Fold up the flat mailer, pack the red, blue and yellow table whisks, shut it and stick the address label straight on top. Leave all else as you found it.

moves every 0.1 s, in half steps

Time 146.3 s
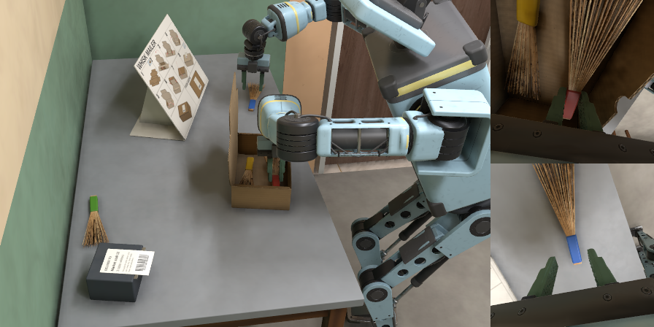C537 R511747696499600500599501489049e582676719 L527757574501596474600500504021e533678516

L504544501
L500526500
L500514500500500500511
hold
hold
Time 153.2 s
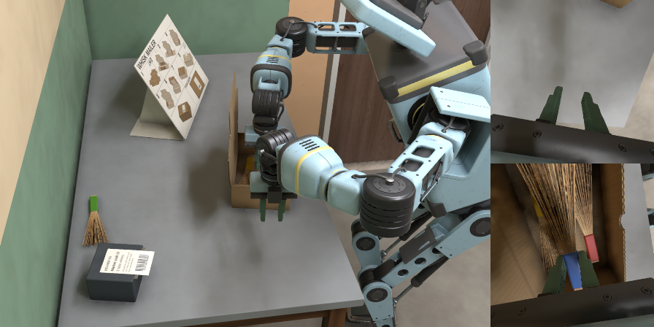C537 R516747576500600500600500497021e537676649 L520734508500600500600500504032e569670450

R498582503
R501564498
R501544498
R500524500
R500514500500500500511
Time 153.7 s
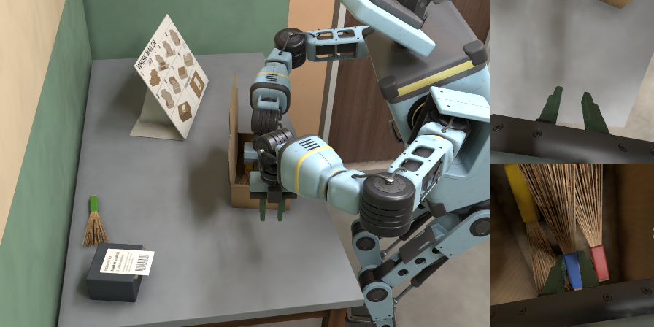C537 R516760576500600500600500496021e537684647 L520734508500600500600500504032e569670450

R500506500
hold
hold
hold
hold
R500448500 L479500502491478499511
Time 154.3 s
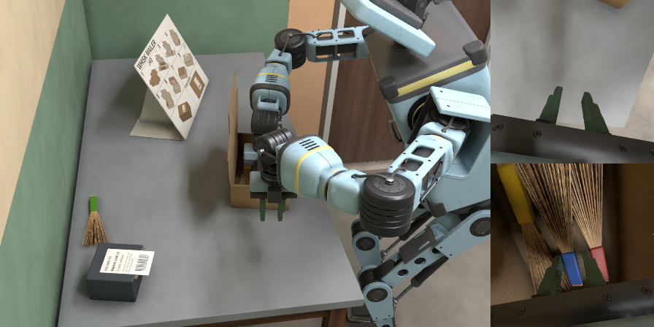C537 R516760576500600500600500496032e537685647 L520734508500600500600500504032e569670450

R500396500 L459500503482454495523
R497372501 L452500506479444492500
R499376504500500500494 L452500506479444492511
R501378520e505428525 L455498505480444491500e445488559
R501382537501500498494 L457498506482444487512
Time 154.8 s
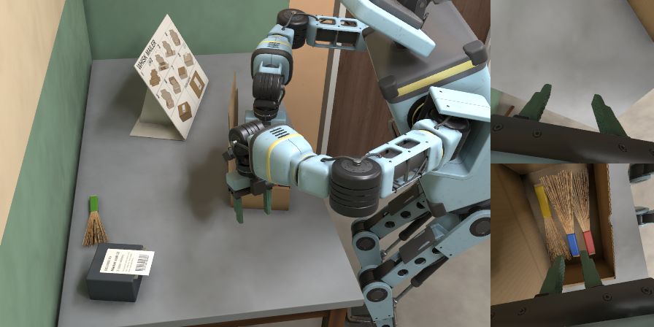C537 R517730578499600500600501496026e537668652 L508734510511598485587498550066e554668463

R491386545 L454498510485444487500
R473392542500500500494 L456498511486444485507
R443418529 L456494511487444484500
R427448518500502500495 L458492515488444482500
R447478507 L458486522489444480500
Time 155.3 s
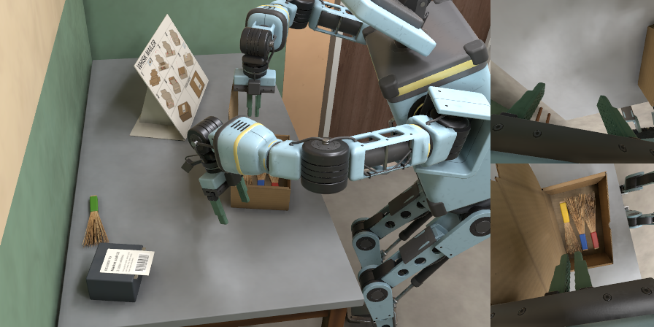C537 R507705587500600499600500496008e540657657 L497732513534593484549497587085e542670481

R479494502500500500497 L462476530491444482500
L474458541494444481500e471500580
L488448545498448482500e478492567
L494462530498466489500e490496539
L498488510
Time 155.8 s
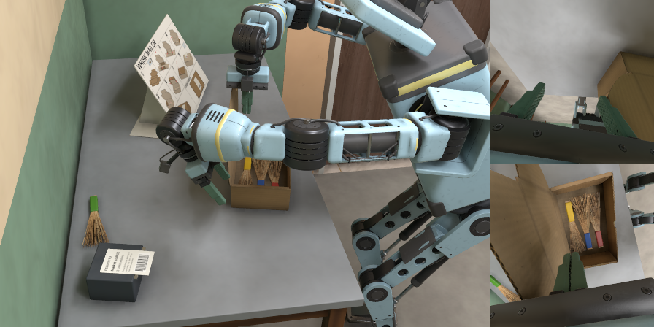C537 R504704588500600499600500496001e540656656 L491723522553585500505497600085e535670499

hold
hold
R496510502
R493518500
R493520500
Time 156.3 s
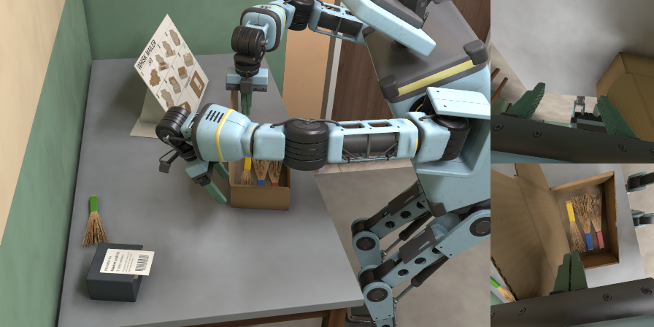C537 R503706588500600500600500495001e539658656 L491723523553585500505497600085e535671500

R498514499
R500510500
R500510500501500498500
R500508500
L498500499
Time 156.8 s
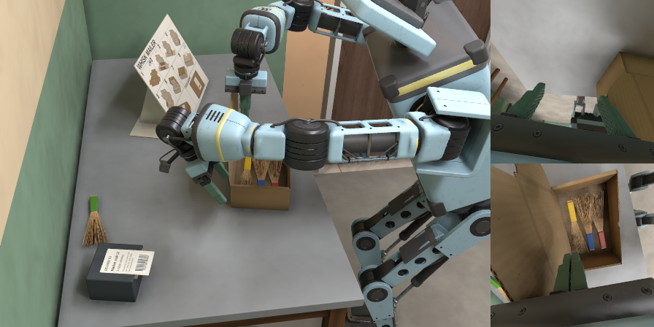C537 R503707588499600500600501495001e539658655 L491723523553585500505497600085e535671500

R506508499
R523508499
R543508498
R556510497
R560514498
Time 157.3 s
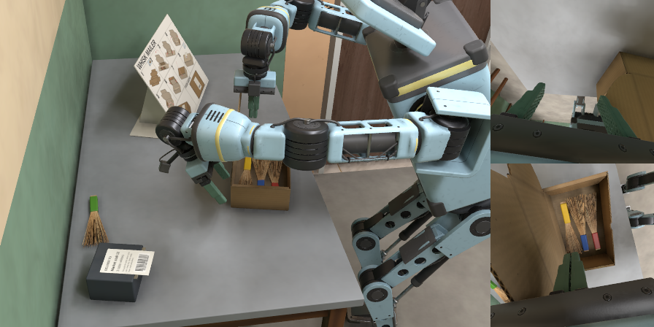C537 R510708587499600500600501495001e540658658 L491723522553585500505497600085e535671499

R564522498e503500517
R564530498e503500517
R554538499e500514514
R544546499e496522509
R534558500e495530507
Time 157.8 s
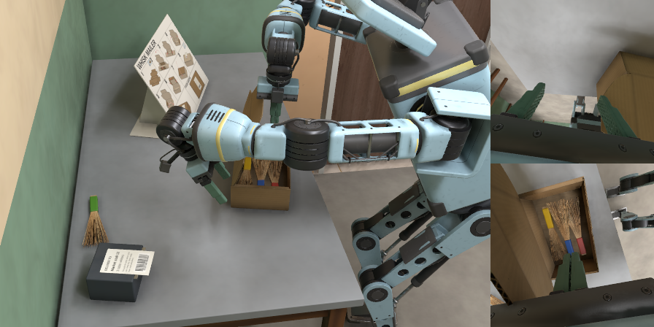C537 R525713586497600501600503495001e540658662 L491723522553585500505497600085e535671499

R524566500e495530507
R514566500e495534504
R506558502
R494552501
R487546501
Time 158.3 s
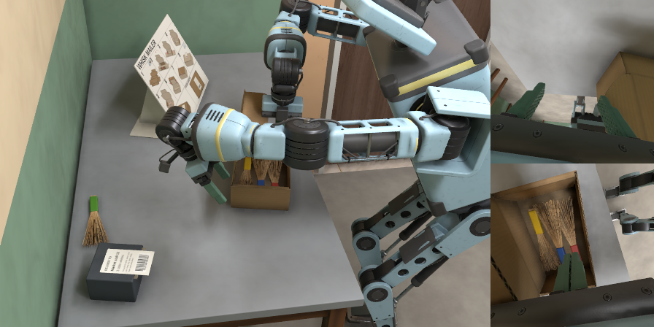C537 R528727586499600501600501496001e539665662 L491723522553585500505497600085e535670500

R490528500
hold
hold
hold
R492458502
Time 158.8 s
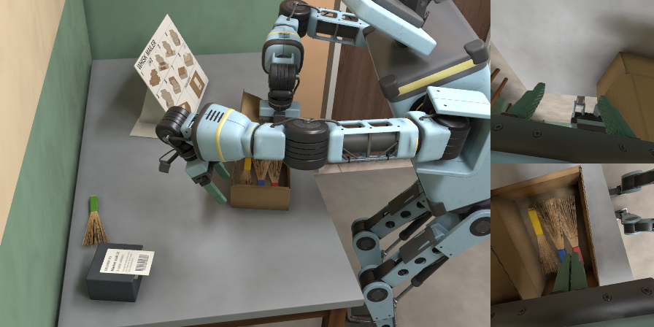C537 R526730586499600500600501496001e539667662 L491723522553585500505497600085e535670500

R487414505499498497510
R494414530494486498500
R508446559488470499518
R518474586484456499500
R524490602482448497520
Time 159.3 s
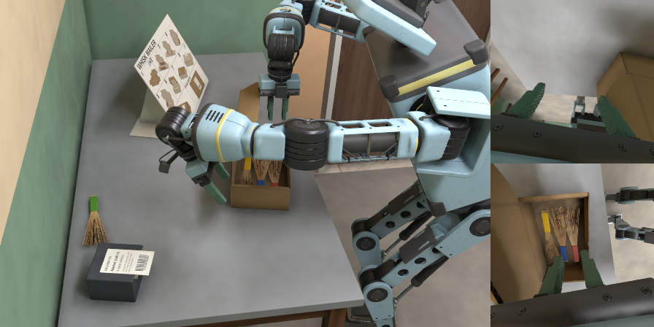C537 R527714597500600493599501515028e544662676 L491723522553585500505497600085e535670500

R522500608482446495500
R517500609483446493519e568528613
R504504610484444491500e565530592
R494506610482444490519e562530575
R482510610485444487500e550528554
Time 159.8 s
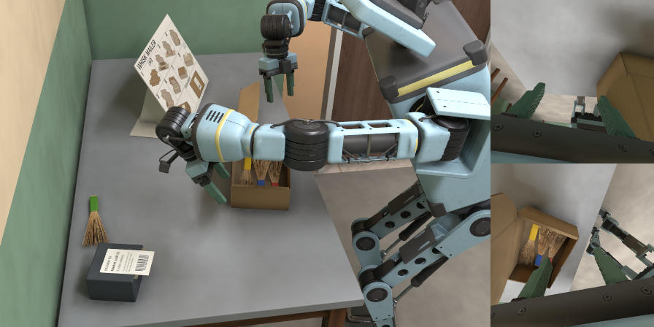C537 R530714627514597479579502561075e561670704 L491723522553585500505497600085e535671499

R474512608486444488510e535520534
R458518600487444486500e509518508
R441520585490444483500e479516481
R427520556491446484500e448510449
R417522528493450485500e430496425
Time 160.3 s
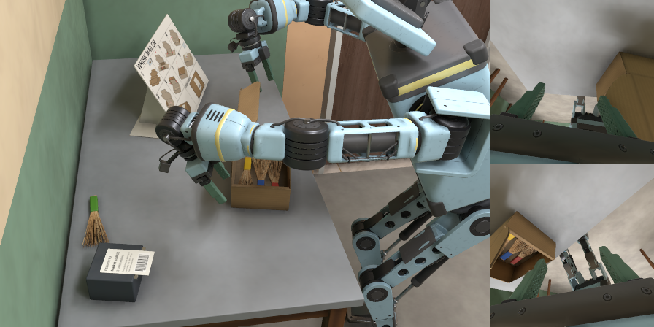C537 R518718651538591480540503592085e561675704 L491723522553585500505497600085e535670499

R419520512497456486500e426484410
R427516503500462490500e434480406
R435512499501466491500e440492400
R443510497500470493500e451500403
R466510496501482496500e468508437
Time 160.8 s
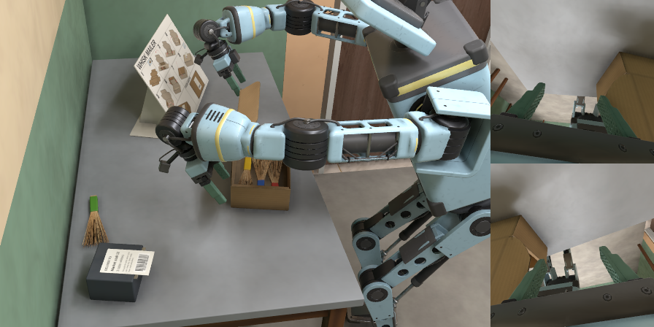C537 R500722653552585492508504600085e544673679 L491723522553585500505497600085e535671500

Re490500476
R498500499502498501500
hold
hold
hold
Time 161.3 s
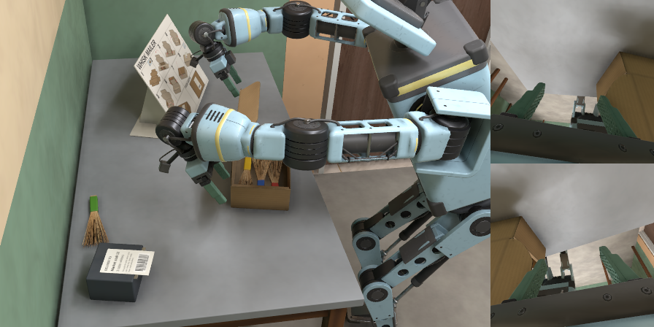C537 R498723653553585494505504600085e543673676 L491723522553585500505497600085e535671500

hold
hold
R499498497
hold
hold
hold
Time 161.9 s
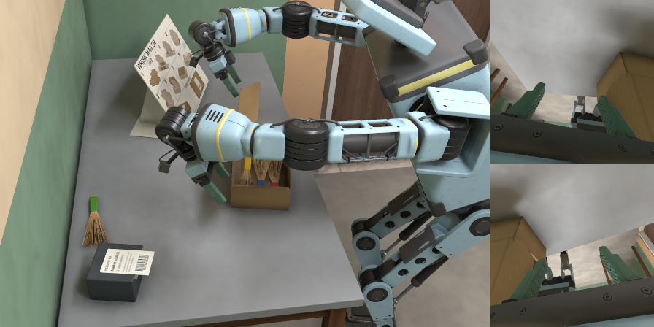C537 R498722652553585494505504600085e543673676 L491723522553585500505497600085e535670500

R514500483 L514500505
R527502465e506486516 L526500511
R521500466e504482508 L521500515
R508498479e501490498 L509500516
R500500490e498502496
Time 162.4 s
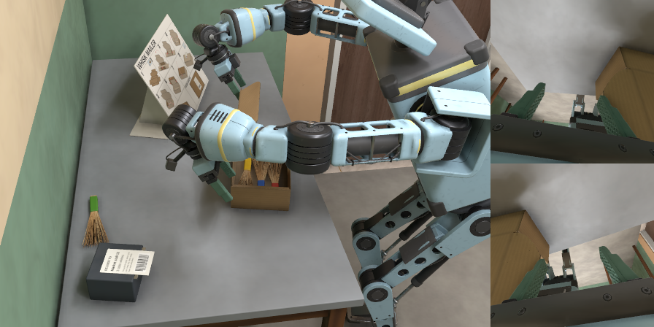C537 R502722647553585495505503600084e544670678 L495723524553585500504497600084e536670495

hold
hold
R509500494 L508502506
R518502495 L519502504
R527502492 L530504506
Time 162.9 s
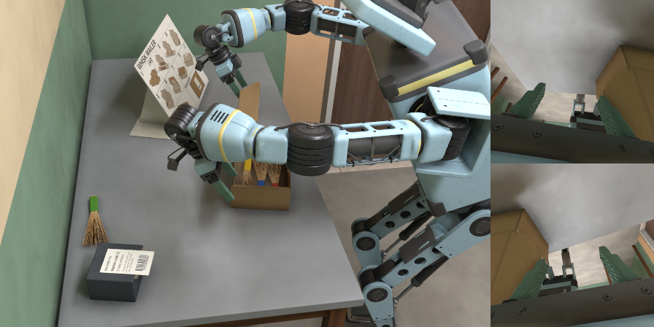C537 R503723647553585495504503600084e545671680 L496723525553585500505497600084e537669493

R534502487 L535504510
R544502475 L546504522
R553502462 L555504536e514492469
R549502447 L553504549e506494485
R539500440e498496496 L543502557e501496498
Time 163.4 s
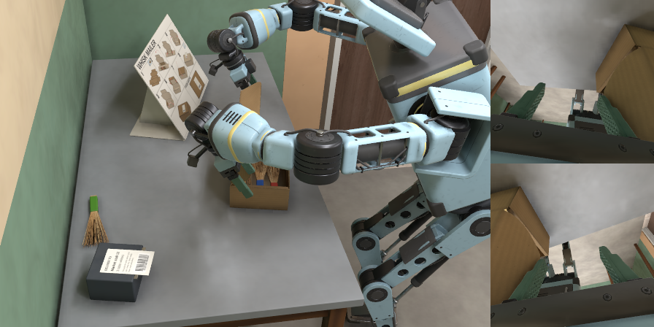C537 R514723641553585495504503600084e548671687 L507724529553585500505497600084e540668485

R525500439e491494482 L529502559e493498514
R516500445 L521502554
R524506465 L526506533
R539510483 L538510512
R554518489 L555518509
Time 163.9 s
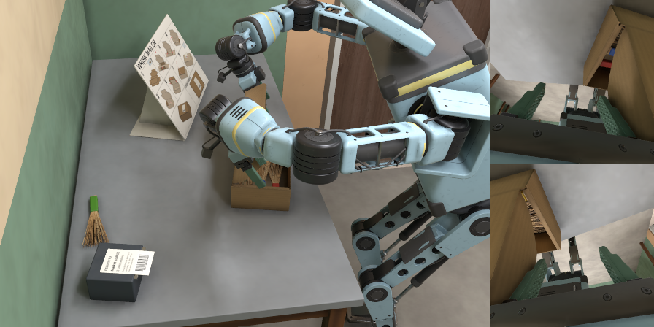C537 R522724629552585493506504600084e548671686 L516725540552585502503496600084e540668484

R564526488 L564526506
R570536490 L570536505e513510475
R573546492 L574548505497506498500e512516476
R573562492e510522514 L573562504e509522484
R569574492e507526507 L571574503e505530489
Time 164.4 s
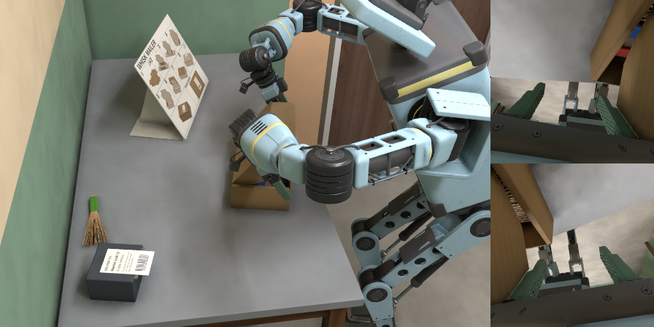C537 R540735628552585492507505600085e554676695 L534735540552585504502495600085e545673474

R556574493e502528501 L555574504e501530498
R545574495e498534496 L545574505e495534507
R531560494e495528489 L530560506e492528512
R518546495e492522487 L518544505e491520516
R511526495e490512486 L511526505
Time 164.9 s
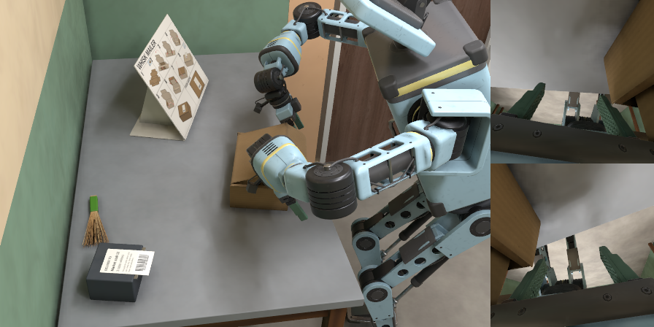C537 R550751627552585492507505600085e556683697 L544751540553585503502495600084e547680472

R503512495504494498500 L504510505
hold
hold
hold
R500492517 L499490484
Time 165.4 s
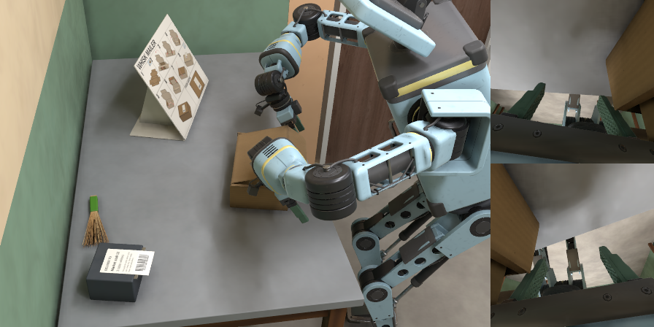C537 R550752627552585492507505600084e556683697 L545753540553585503502495600084e547681472

R499476536503498499497 L493476464497504501504
R489442544501518506500 L466446457495504504500
R477410537498540513495 L437420464497502508503
R468394532497550518500e566444563 L413412474499502509500e495452507
R467392526497552518496e561446549 L403422479499502509503e487452523
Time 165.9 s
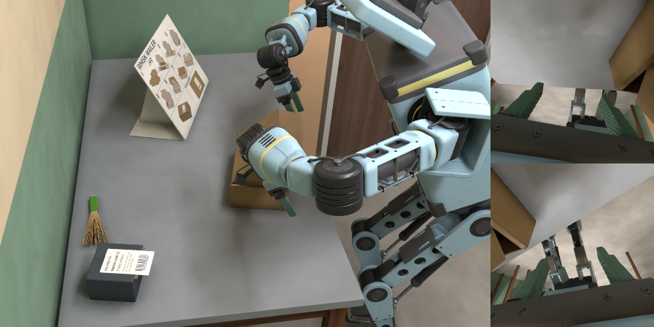C537 R546735636541589480529508595077e567674709 L533737531549587501504496600090e549673469

R465390515499552519500e553452536 L390440487499500509500
R465390505501552520496e541456526 L380460494499500509500
R466390493502552518500e526456511 L374478503499500509500
R465390480503550517496e512452501 L374484510498500510505
R467412460504548515500 L386494523498500510500
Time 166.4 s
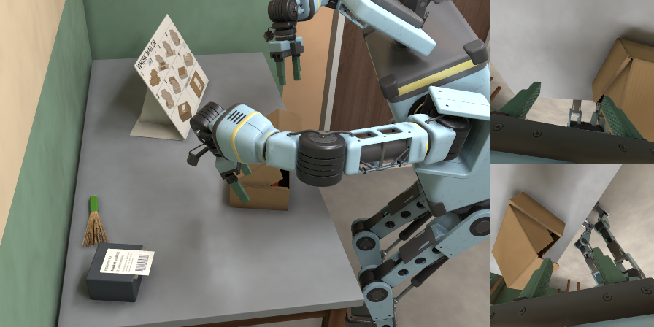C537 R537705636512594468568516571065e577662715 L502726530542591500504498600098e540667485

R466432440506546516497 L399498540498500510500
R465458420509546516500 L429504567499500509500
R467482404510548514500e438442428 L465512600498500510500
R468500392510552514500e431438406 L493518619499500512500
R469508391511552515500e431440389 L508520625499500512503
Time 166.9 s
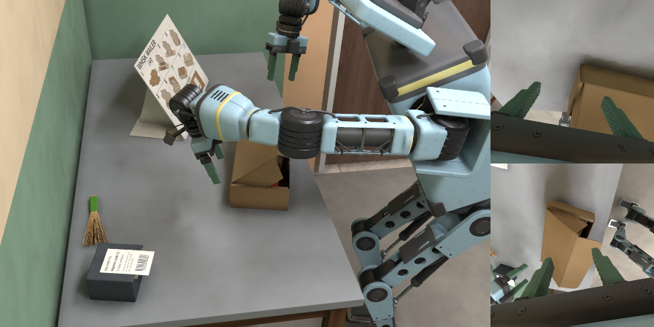C537 R528695615486596477590522537062e563647699 L487727551535594499504499600098e533670511

R470512392513552514500e435442372 L515518625500500510500
R471512397514550512500 L517520623499500509500
R475512410512546511500 L514516610499500509500e506502579
R481510426512538508500 L512514591500500507500
R487506449508526506500 L508508559501500506500
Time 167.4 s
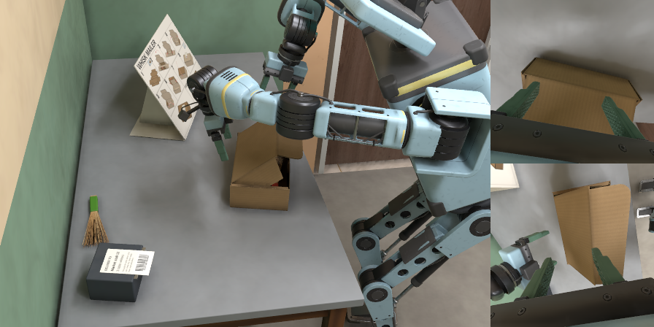C537 R521698589470595498595530500062e550635665 L491732581527596498504500600101e534672532

R494504477 L505506525
hold
hold
hold
hold
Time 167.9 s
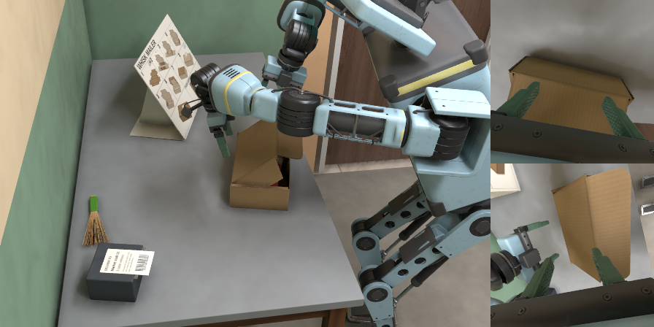C537 R520698586469595501595531496062e549634661 L491732584526597499505500600101e534672534

R522528500 L500520500
R544558499 L503540499
R554570499 L504550501
R550566498500502500500 L504548501500502500500
R530554499e492512487 L506548502
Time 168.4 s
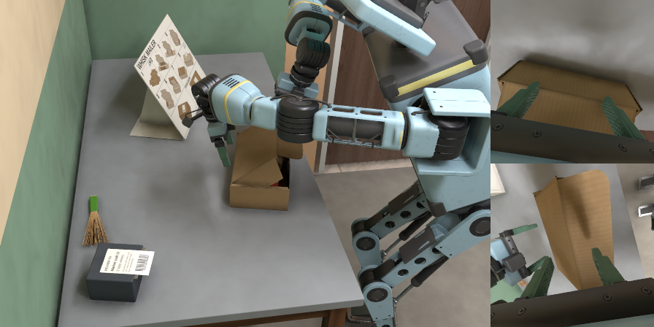C537 R529710586469595501595531496062e547638659 L492740584526597499505500600101e534678534

R507538500 L504542501
R498532499 L506526499
R498532499 L506508499
R497528501
R494522501
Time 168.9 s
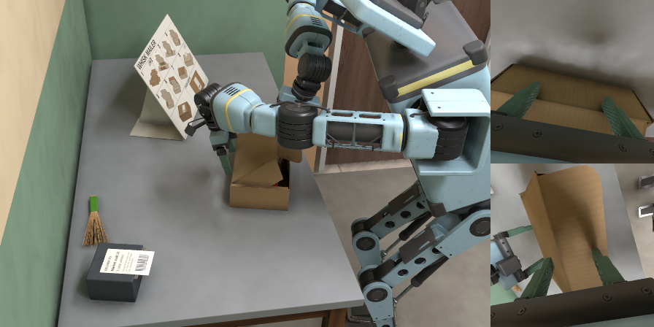C537 R531720586469595502595531495062e545642657 L493748584526597498506500600101e534681533

R489526502
R484530501
R480530501
R477524501500500500500
R476520500
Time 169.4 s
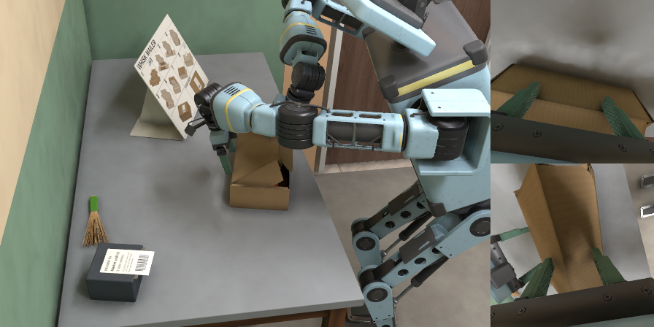C537 R527727586469595502595531495062e543647657 L493747584526597499505500600101e534681533

R476518500
R488532499
R503546499e492520487
R514546500e493518485
R517536500500500500514e494516491
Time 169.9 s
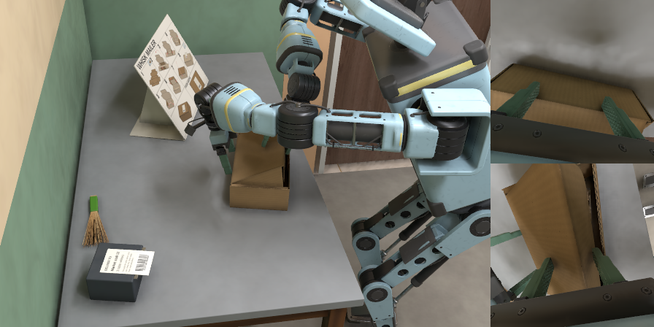C537 R526735586469595502595531495063e541651655 L493747584526597499505500600101e534681534

R524532500499500487500e494522498 L500502500
R526524498499500477518 L494498501500500500500
R528526498498500474500 L490492500
R524530500498500474500 L487480501
R517530500499500477500 L486466500
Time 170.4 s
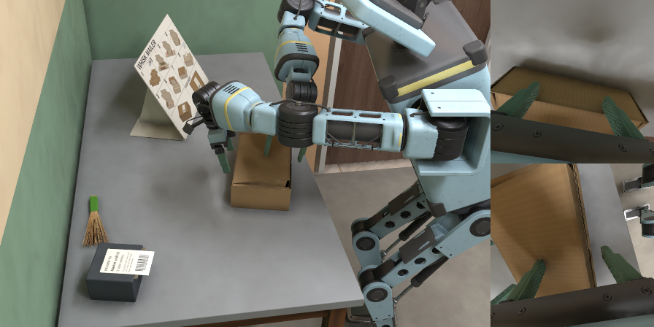C537 R531743586485599501599515495090e539657656 L491746585526597499505500600101e534680535

R510524500500500483500 L486454500e502470518
R504516501500500490500 L487448501e503468514
R504510501 L490450500
L494470501
hold
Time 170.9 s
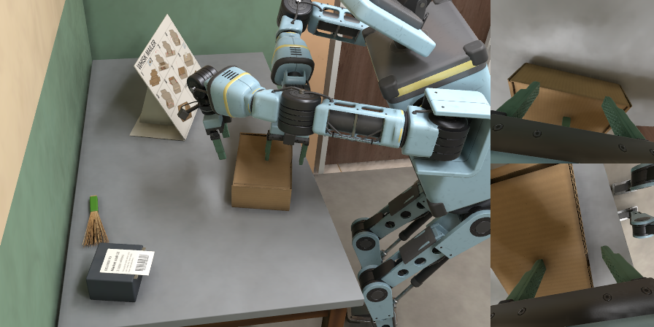C537 R532745586491600500599509494090e539660656 L489734585526597499505500600101e535674538

hold
hold
R503458499 L500490500
R502412504501496496494 L488482492499496504494
R497414522499478497500e519450540 L437498451500472524500
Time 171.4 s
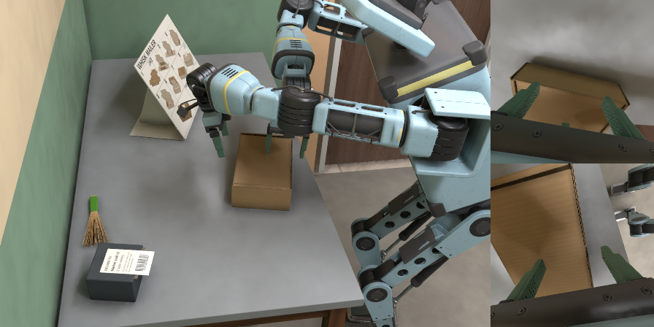C537 R532736586492600500600508496086e540656658 L488732584525597499504500600095e535673538

R495452543501458496494 L382524406500448546494
R488476555501444496500 L358530375501438554500
R487484561501440496494 L360522369505440557494e496496404
R489486565501438498500 L370510364509444557500e501494401
R492486565501438498494 L384498361513448555494e508496401
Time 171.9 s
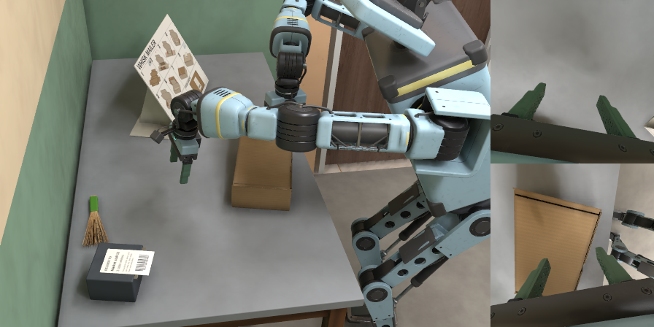C537 R530728601495600498590505543074e546653675 L454737554478597503457488589083e533672515

R490486564501438498500 L400492360517454553500e513500400
R488486562502438497494 L412486361520458553494e520500402
R487488564504436498500 L428482365523464550500e524504402
R489488565503436499494 L445478369526470547494e529508406
R490486564503438499500 L462474379530478545500e540508404
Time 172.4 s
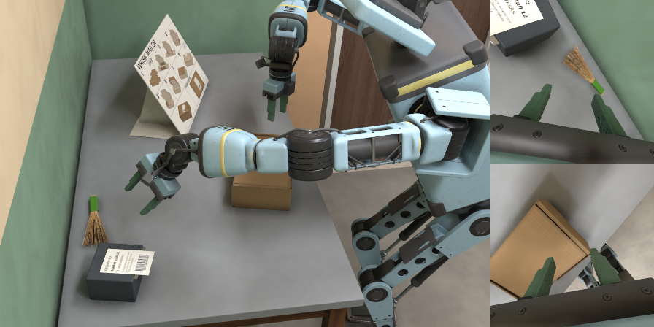C537 R527724618499600498552503585056e553655690 L432733518436577504442449564065e538673490

R489486565503438499494 L479474386531482543494e542510408
R487486564503438499500 L495474395534488538500
R488488560503442499494 L510476405535494534494
R494494537503462499500 L525478415537500531500
R498498513503486499496 L537480429538504526494e558502431
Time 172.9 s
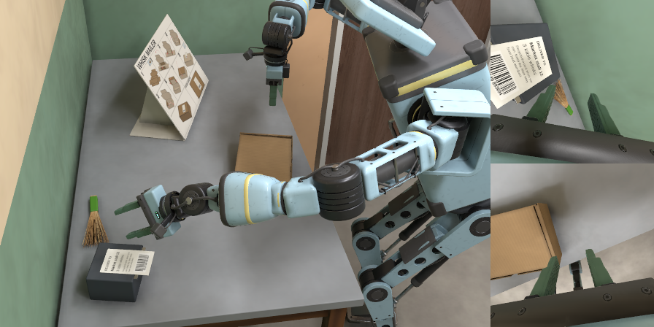C537 R525721633500600499505501600044e561657701 L432726491414548517461416537053e552678466

L538486449529504518500e538468456
R500500500500500500500 L533490467522504510494e519456479
L530492477519506508500e516468484
L533500477517506504494e522488479
R499496497 L536490476520508506500e530494474
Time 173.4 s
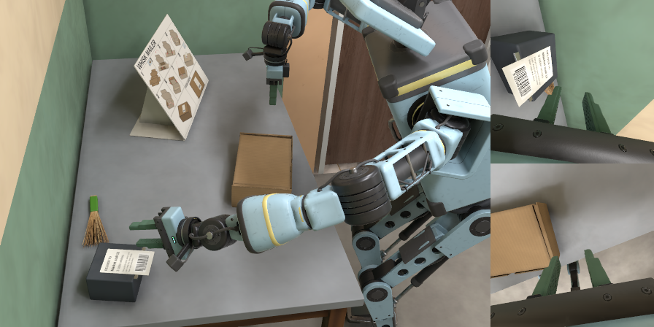C537 R525721633500600500504500600040e561657701 L442723481410533530472406519035e560671458

L563496473530512506495e547506460
L580496473535516505500e560514452
L556496483525512503500e543508469
L521500495e517504490
hold
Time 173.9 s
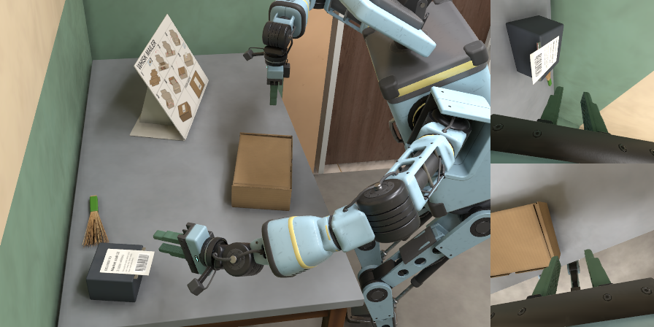C537 R525721633500600500504500600040e561657700 L455722476413522544476403501030e570673449

L497502501
hold
L500506500
L500532500500500507500e496534502
L498560499501500513500e493562507
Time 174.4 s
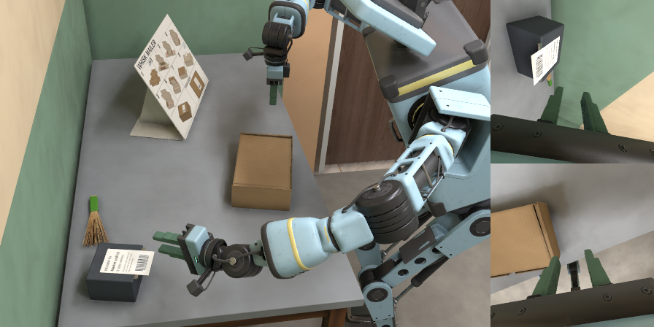C537 R525721633500600500504500600040e561657700 L455725476413520544478403501030e569675450

L498574496500500514500
L496570499500500514497
L485564507500500517500
L474552513501498516497
L465534519501498513500
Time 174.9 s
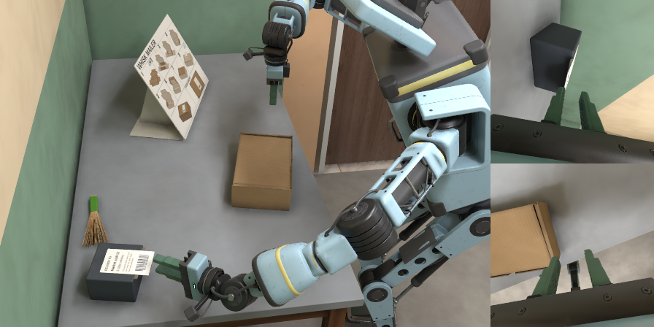C537 R525721633500600500504500600040e561657700 L452742477411508544491400500024e563693457

L460516519
R500500500 L471504514501500503500
L483500507500500500492
hold
L497500501500500500493
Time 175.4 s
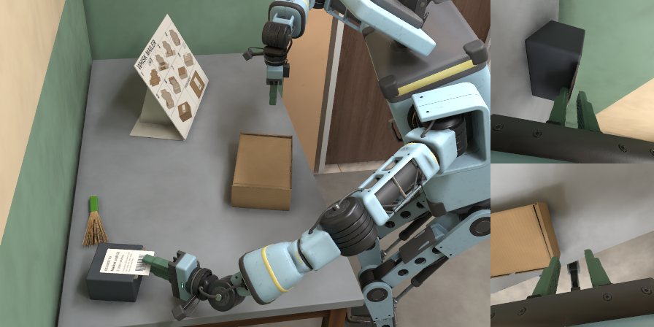C537 R525721633500600500504500600040e561657700 L445745480410505544495400500016e557698464

hold
L502500501500500500497
L502500501
hold
hold
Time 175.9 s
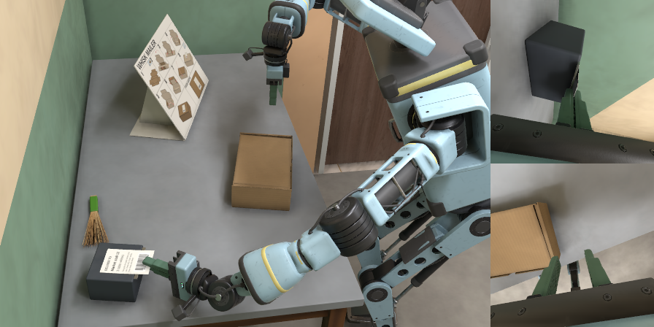C537 R525721633500600500504500600040e561657700 L445744480410505544495400500000e557698464

L515460493499500494500
L529422486500500490500e543420435
L534402490500500493500
L532418510501502496500
L529446549500506500500
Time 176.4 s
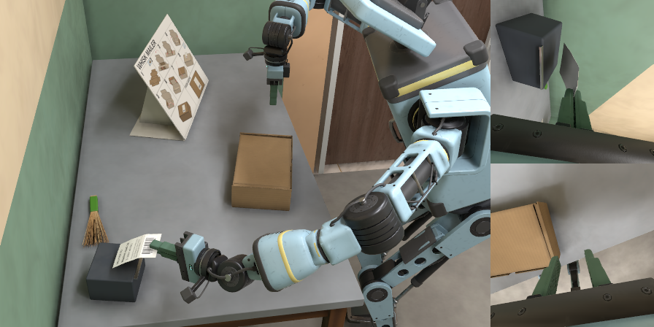C537 R525721633500600500504500600040e561657700 L452727479411509544490401500001e567683452

L534478584500508500500
L536494603500508500500
L536496603500508500500e511510495
L537496604500510500500e503510499
L537494604500510500500e498512503
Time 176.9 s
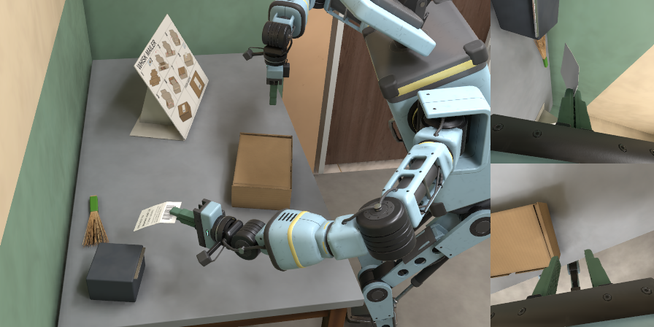C537 R525721633500600500504500600040e561657700 L461724504414510550490401501000e571685449

L537498604500510500500e493514507
L535494604499508502500e481506514
L537498604500508500500e473500518
L536494603500508500500e468494522
L537494601500510500500e466494525
